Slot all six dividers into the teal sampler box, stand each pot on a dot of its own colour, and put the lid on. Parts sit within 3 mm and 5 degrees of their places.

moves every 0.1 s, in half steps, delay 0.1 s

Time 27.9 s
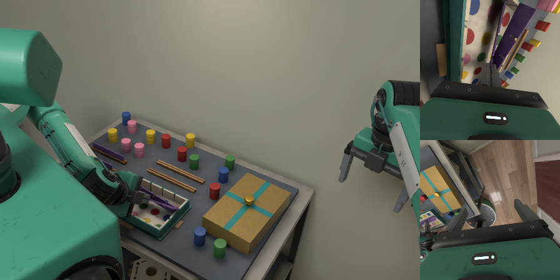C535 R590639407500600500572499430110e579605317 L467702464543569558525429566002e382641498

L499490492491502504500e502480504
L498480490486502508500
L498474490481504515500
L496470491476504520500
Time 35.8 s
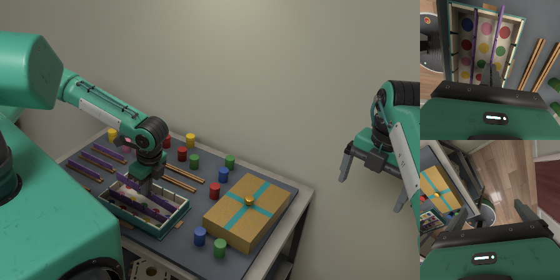C535 R590639407500600500572499430110e579606317 L465702469489599507553500585002e387625500

L497474499491500484500
L499472498490500483500
L505474496491500484500
L510480493492500488500
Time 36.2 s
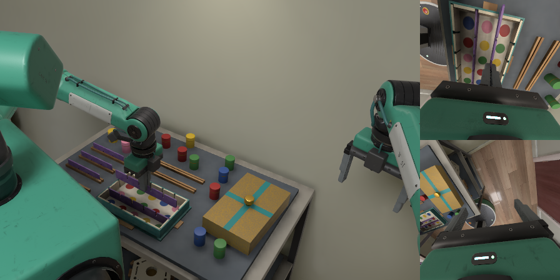C535 R590639407500600500572499430110e579606317 L465697469500600500553500585002e379624500

L508488494
L505494496
hold
hold
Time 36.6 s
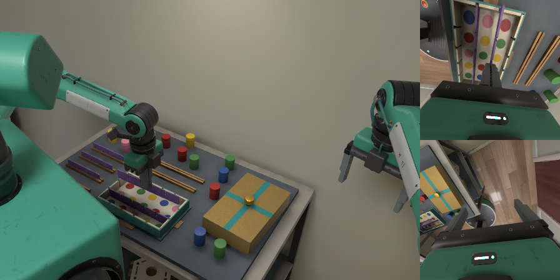C535 R590639407500600500572499430110e579606317 L467695468504600498553500585002e377624499

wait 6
L499506498499500498500
L499514498
L499516498
L497514499
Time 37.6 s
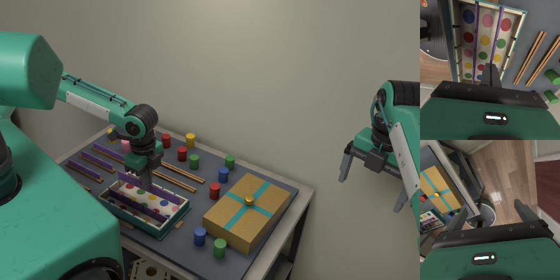C535 R590639407500600500572499430110e579606317 L467696468505600497553500585002e377624499

L496510500
L494506501
L496504500502500504500
L499506498503500507500
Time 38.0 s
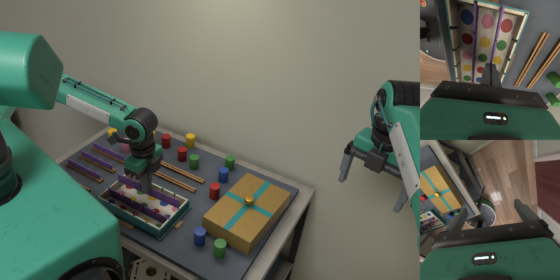C535 R590639407500600500572499430110e579606317 L466699468505600497553500585002e377625499

L499508498e525494502
L501508497e518496501
L499504498502500499500e511500500
Le506502499
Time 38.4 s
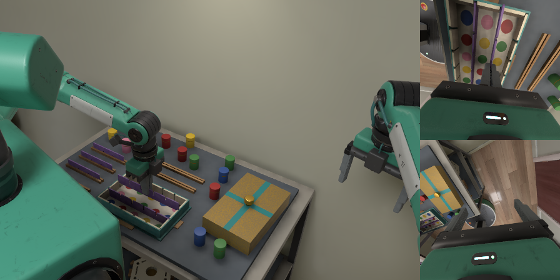C535 R590639407500600500572499430110e579606317 L466701468501600499553500585002e380625500

hold
hold
L499514498
L499526498
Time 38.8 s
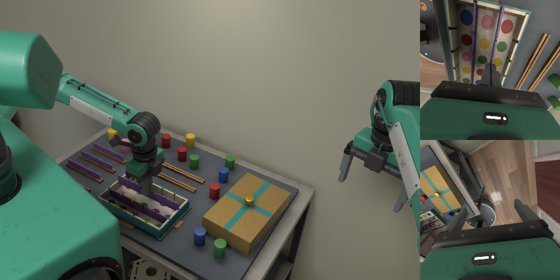C535 R590639407500600500572499430110e579606317 L466701468501600500553500585002e380625500

L499528498
L499520498
L497512499
L497508499500500500516
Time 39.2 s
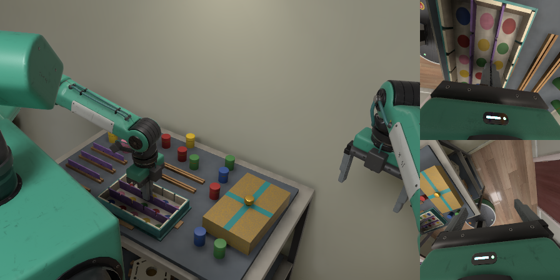C535 R590639407500600500572499430110e579606317 L467706468501600500553500585002e381627500

hold
hold
hold
L498492496
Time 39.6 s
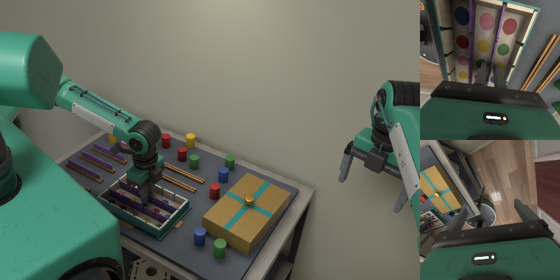C535 R590639407500600499572499430110e579606317 L467707468501600500553500585018e381628500

L499468498
L495442502
L472436515
L443448530
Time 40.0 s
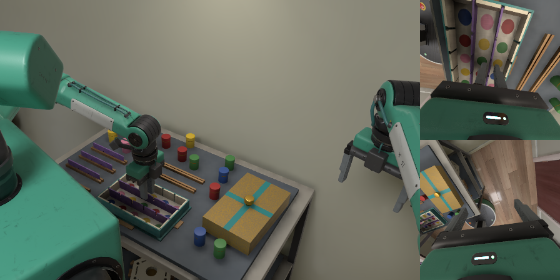C535 R590639407500600500572499430110e579606317 L466700469501600500553500585018e377624499

L420468543
L410484549
L407496551
L407500551
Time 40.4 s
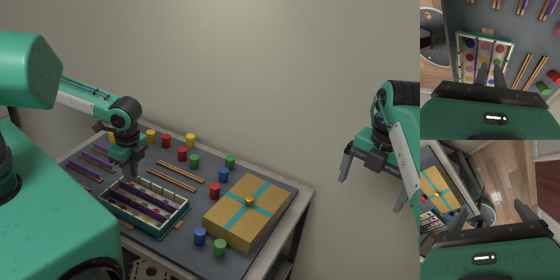C535 R590639407500600500572499430110e579606317 L452694476501600500553499585018e361622496

L407500551
L407498551
L407500551
L410502547
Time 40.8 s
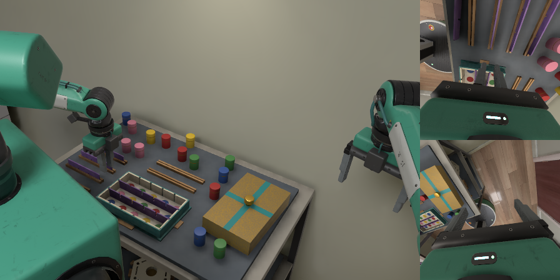C535 R590639407500600500572499430110e579606317 L432694487501600500553500585018e339622486

L422506542
L440508532
L463510519
L480510509
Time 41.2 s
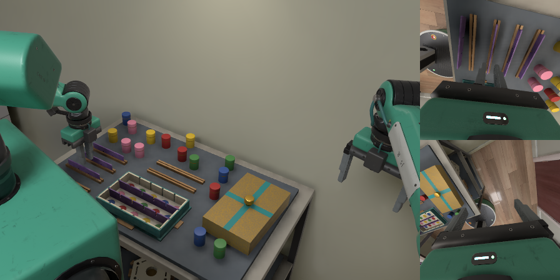C535 R590639407501600500572499430110e579606317 L416696496501600499553500585018e326621477

L493508503
hold
hold
hold
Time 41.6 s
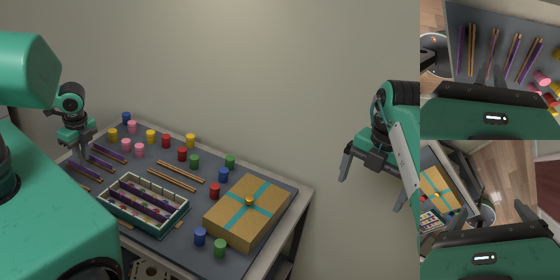C535 R590639407500600499572499430110e579606318 L413697498501600500553500585018e324622476

hold
hold
L501496497
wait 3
L501516497500502500500
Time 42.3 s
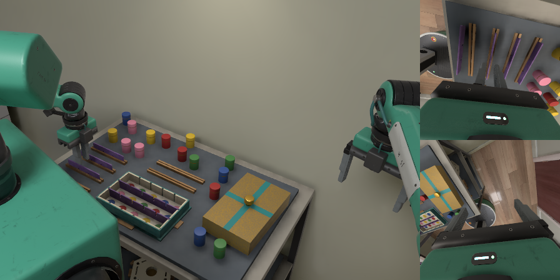C535 R590639407501600499572499430110e579606318 L414697498501600500553500585018e324622476

L502532499
L500542500
L499540498
L498530496
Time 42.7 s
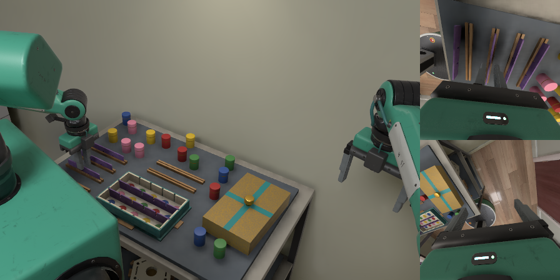C535 R590639407500600499572499430110e579606318 L414704498501600499553500585018e326622477

L501516497
L501506497
hold
hold
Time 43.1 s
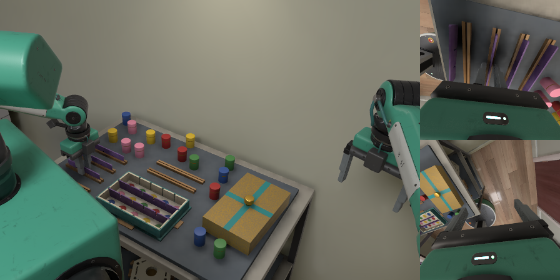C535 R590639407501600499572499430110e579606318 L414708498501600499553500585018e327623478

L499498498501500502482
hold
hold
hold
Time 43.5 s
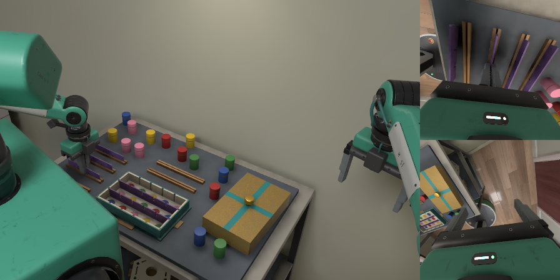C535 R590639407501600499572499430110e579606318 L414708498500600500553500585002e327623478

L499494498
L499476498
L501456497499498498500
L506448495499490498500
L512452488500480500500
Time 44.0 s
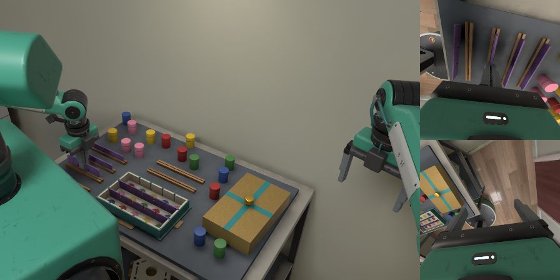C535 R590639407501600499572499430110e579606318 L415701497501600499551500586002e326622477

L519460485500470500500
L522470481499464498500
L526478480499462498500
L529482476499462498500
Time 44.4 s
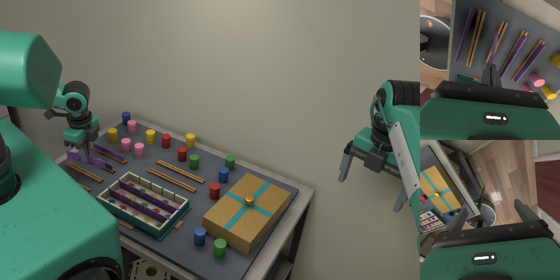C535 R590639407500600499572499430110e579606318 L419694494502600499529500596002e327622478

Re499500503 L531486475499462498500e527494521
L531490475499462498500
L532492474499462498500
L532496474500462500500
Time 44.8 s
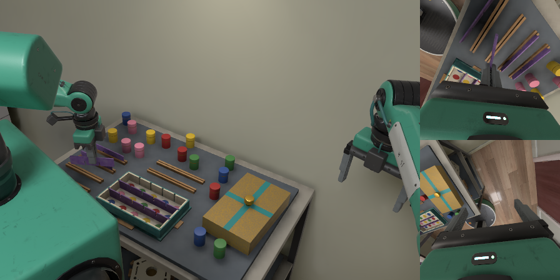C535 R590639407501600500572499430110e579606317 L426692489503600500501500600002e332621482

L532498474500462500500
L531498475499462498500
L531498475499462498500
L531498475501462497500
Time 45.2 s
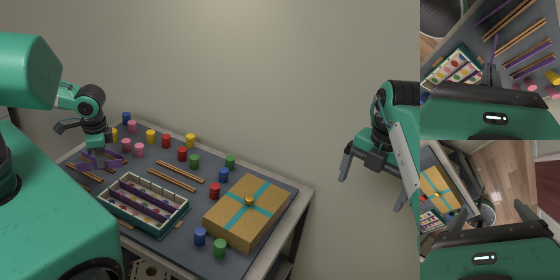C535 R590639407501600499572499430110e579606317 L432692485504600500477501597002e336621485

L531498475501462497500
L532498474501462497500
L532498474500462500500
L531498475500462500500e545496521
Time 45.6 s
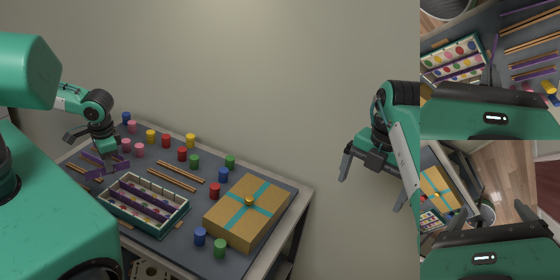C535 R590639407501600499572499430110e579606317 L438692480505600502452501587002e343622488

L531500477502462499500
L531500477501462497500
L531502475499462498500
L529504476500464500500
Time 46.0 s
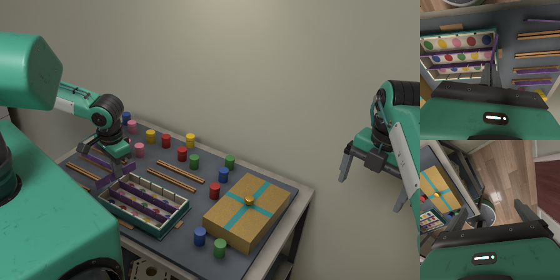C535 R590639407500600499572499430110e579606317 L445693476505600504430501571002e351622492

L524506480502468499500
L518508485502474499500
L508508490502484499500
L504506494
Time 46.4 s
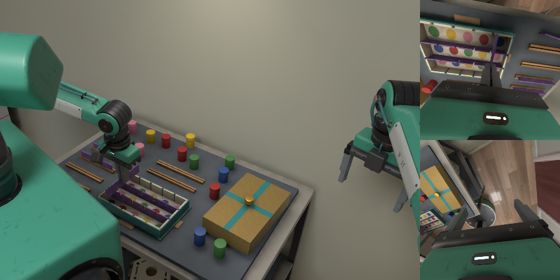C535 R590639407500600500572499430110e579606317 L450695472504600506416500554002e359623495

hold
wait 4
L497500499
hold
hold
